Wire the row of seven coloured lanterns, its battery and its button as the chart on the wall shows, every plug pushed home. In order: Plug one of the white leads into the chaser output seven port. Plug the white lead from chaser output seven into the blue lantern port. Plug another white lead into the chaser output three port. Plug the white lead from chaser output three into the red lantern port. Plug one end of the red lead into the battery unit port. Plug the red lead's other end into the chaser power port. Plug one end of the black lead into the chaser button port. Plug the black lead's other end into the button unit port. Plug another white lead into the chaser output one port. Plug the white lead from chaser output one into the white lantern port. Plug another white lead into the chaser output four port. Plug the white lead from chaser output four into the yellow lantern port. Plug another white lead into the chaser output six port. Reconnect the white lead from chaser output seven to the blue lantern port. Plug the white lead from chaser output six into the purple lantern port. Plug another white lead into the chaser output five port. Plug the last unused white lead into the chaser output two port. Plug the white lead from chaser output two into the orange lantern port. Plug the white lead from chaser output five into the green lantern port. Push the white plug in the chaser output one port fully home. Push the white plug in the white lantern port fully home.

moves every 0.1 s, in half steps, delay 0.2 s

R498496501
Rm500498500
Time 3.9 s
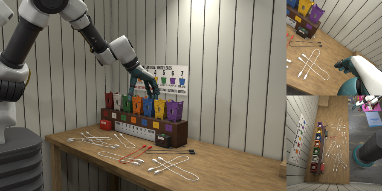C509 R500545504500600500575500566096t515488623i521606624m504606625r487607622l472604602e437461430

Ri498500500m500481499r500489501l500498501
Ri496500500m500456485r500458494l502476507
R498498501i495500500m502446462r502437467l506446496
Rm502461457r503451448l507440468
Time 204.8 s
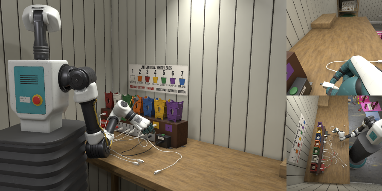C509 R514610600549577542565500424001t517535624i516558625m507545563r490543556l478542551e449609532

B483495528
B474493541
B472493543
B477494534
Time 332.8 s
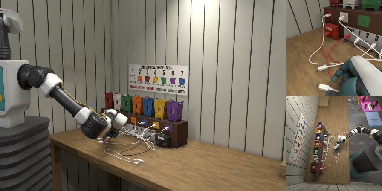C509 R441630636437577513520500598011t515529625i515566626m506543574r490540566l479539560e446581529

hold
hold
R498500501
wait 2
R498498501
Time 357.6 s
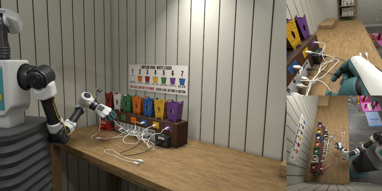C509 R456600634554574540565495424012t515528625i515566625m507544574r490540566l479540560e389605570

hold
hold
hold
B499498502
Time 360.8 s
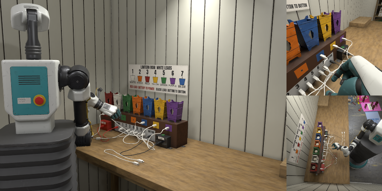C509 R459600643529579554592492462012t515528625i515566625m507544574r490540566l479540560e424607560

R518508418461462497500
R525518422461462491500
R532524432462464487500
R535528437461466484500
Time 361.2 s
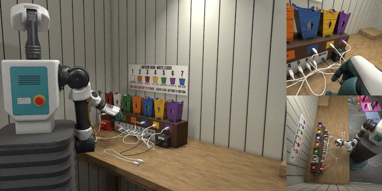C509 R463602625518592536598484492012t515528625i515566625m507544574r490540566l479540560e433610546

R534530439459470482500
R533532437456472481500
R534534435456476481500
R534534433456478481500
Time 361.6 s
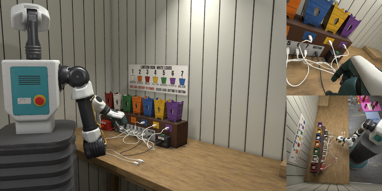C509 R471610610524596511594474522012t515528625i515566625m507544574r490540566l479540560e448608530

R532536434454478480500
R532536434454476480500
R533536430456474481500
R531536428458474481500
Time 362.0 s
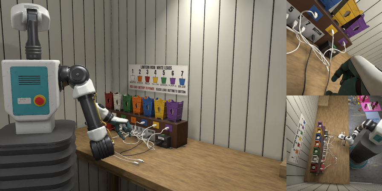C509 R480618594539591484583473548012t515528625i515566625m507544574r490540566l479540560e458602515

R532534426459472484500
R532530426458470488500
R529524429460472493500
R526518439466474494500
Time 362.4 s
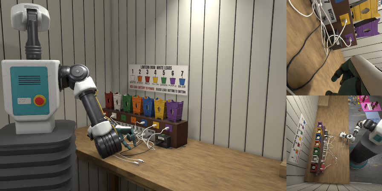C509 R488625577555577467567483572012t515528625i515566625m507544574r490540566l479540560e468590499

R520514452472478496500
R513508464479484500500
R504502480489492501500
hold
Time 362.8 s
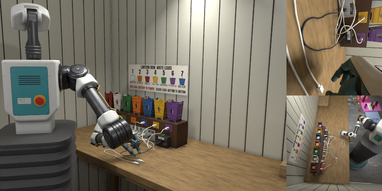C509 R494629565563568461554499584012t515528625i515566625m507544574r490540566l479540560e478577491

hold
R498498501
hold
R498500501
R501510502498500499500
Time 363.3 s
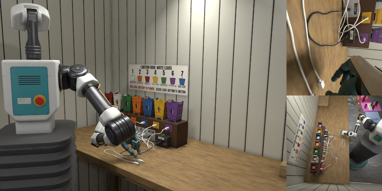C509 R494629564563567461553500585012t515528625i515566625m507544574r490540566l479540560e479575491

R506520502
R508526502
R506524502500502500500
R501520502
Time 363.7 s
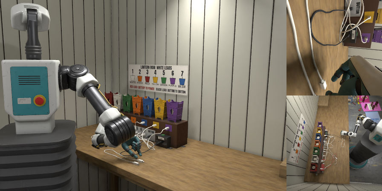C509 R495632564563567460553500585012t515528625i515566625m507544574r490540566l479540560e478577491

R500516500
hold
R498500501
hold
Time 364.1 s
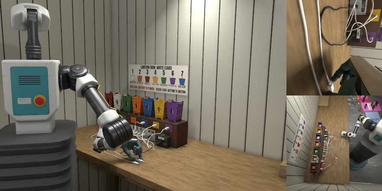C509 R496637564563567460554500584012t514528624i515566625m507544574r490540566l479540560e476578491

Rt501500500
Rt501505500i500495500
hold
Rt501506500i501495500
Rt501505500i501493500
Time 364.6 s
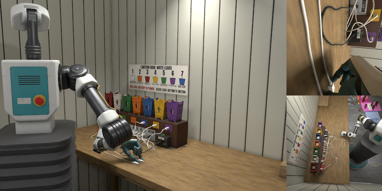C509 R496637564563567460554500584008t514531625i515565626m507544574r490540566l479540560e476578491

Rt501505500i501493500
Rt500505500i501491499
Rt500505500i501490499
Rt500501499i501492498
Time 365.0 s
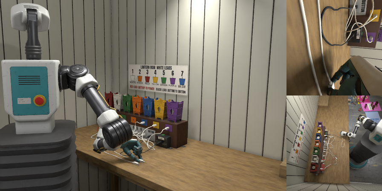C509 R496637564563567460554500584002t515536625i515561627m507544574r490540566l479540560e476578491

Rt501506497i502489496m500500499r500500499l500500499
Rt502512495i503485494m500500497r500500497l500500497
Rt502516495i503483494
Rt502514495m500500497r500500497l501500497
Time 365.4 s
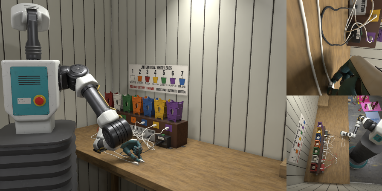C509 R496637564563567460554500584000t515537624i516559626m507544573r490540565l479540558e476578491

Rm500500497r500500497
Rm500500497r500500497l500500498
Rt501513496m500500497r500500497l500500498
hold
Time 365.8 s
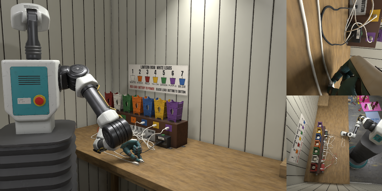C509 R496637564563567460554500584000t515538624i515559626m507544569r490540561l479540555e476578491

Rm500500497r500501497l500501498
R498500499t502516494i504480492m500500497l500501498
R498488501t503522491i505474489m500500497l500501498
R494472507t503523490i505473488m500501497r499501499
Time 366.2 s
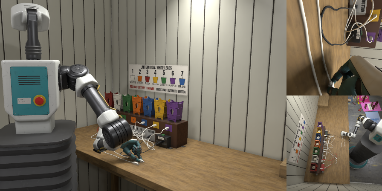C509 R496636564563567460554500584000t515538624i516559627m507544566r490541558l479541553e476578491

R488452526498496493500t502520492i503477490l500501499
R480438546498492487500t502513495i503484494r500501499l500501499
R471438564498490487500t502511496i502486495r500501499
R465444577495486488500r500501499
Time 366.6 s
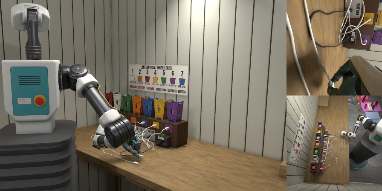C509 R495627569567564462551498586000t515537624i517558626m507545563r490542557l478542551e476581494

R458452586494480492500r500501499
R456464587494476500500t502514496
R453474588491470508500t502516495i503483494
R449482587490464514500t502518494i503481493
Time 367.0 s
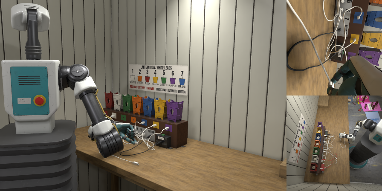C509 R487617587575559469539500592000t515537624i516558626m507545563r490543556l478542551e463596505

R446490586491462516500t502516494i503483494
R440494585492460521500t502518493i503481492
R437498580494456521500t503520492i504478491
R436498577496454520500t503522491i505476490
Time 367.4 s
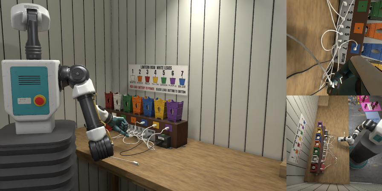C509 R475615607573566485511510599000t515537624i516558626m507545563r490543556l478542551e453605518

R433498574499452518500t503525490i505474489
R433498574502448515500
R440502578506448508500
R451506584512450503500t503524490
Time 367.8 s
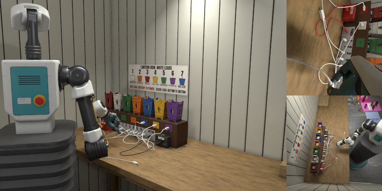C509 R461615625565575510473511596000t515538624i516558626m507545563r490543556l478542551e447608528

R462512587513452498500
R472520590514452494500
R482532591514456494500
R490538585514460496500
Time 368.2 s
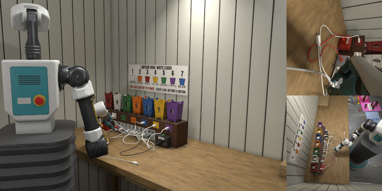C509 R452618645558572539441504580000t515538624i516558626m507545563r490543556l478542551e449608535

R505530568509474496500
R520518554504488499500
R526508541502494501500
R525504534
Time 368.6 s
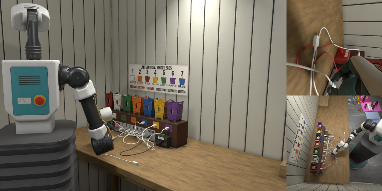C509 R452624662550567555426501567000t515538624i516558626m507545563r490543556l478542551e454606544

R524502532t503521492i504477491
R523500534t503513495i503484494
R524502532t502511496i501487495
R522502531
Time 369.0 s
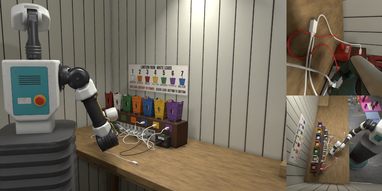C509 R458625670549567555425500566000t515537624i517558627m507545563r490543556l478542551e458603551

R518504524t502513496
R514506517
R507508510t501512496i502486495
R503508505
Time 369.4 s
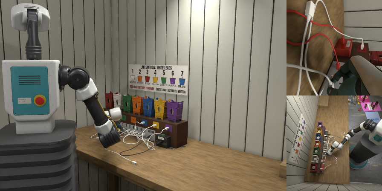C509 R463627676549567555425500566000t515536624i516558626m507545563r490543556l478542551e459602556

R500504500
hold
hold
R500498500
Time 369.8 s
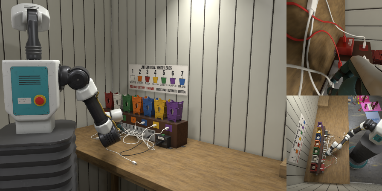C509 R463629676549567556425500566000t515536624i516558626m507545563r490543556l478542551e459602556

R503498503
R504496507499498502500
R504496507
R504496507500500500500
R505496506
